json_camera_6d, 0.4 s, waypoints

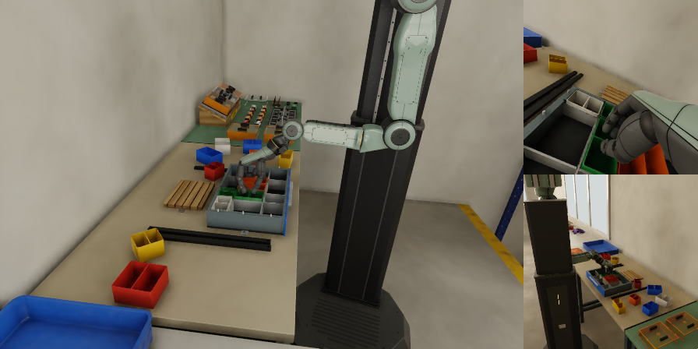R -45 50 1206, -12 96 25, -97 -16 16, 12, tips 19 40 149, 31 72 150, 8 72 150, -13 48 79. Base. Camera 653, 4 -90 -43
{"arm": {"position": [-0.045, 0.050, 1.206], "rotation": [-0.192, 0.222, -0.956, -0.974, -0.163, 0.157], "gripper": 0.012, "thumb": [0.019, 0.040, 0.149], "index": [0.031, 0.072, 0.150], "middle": [0.008, 0.072, 0.150], "ring": [-0.013, 0.048, 0.079]}, "base": [0.000, 0.000, 0.000]}

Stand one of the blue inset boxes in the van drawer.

{"arm": {"position": [-0.075, -0.015, 1.246], "rotation": [-0.209, 0.220, -0.953, -0.970, -0.173, 0.172], "gripper": 0.012, "thumb": [0.019, 0.040, 0.149], "index": [0.031, 0.072, 0.150], "middle": [0.008, 0.072, 0.150], "ring": [-0.013, 0.048, 0.079]}, "base": [0.000, 0.000, 0.000]}
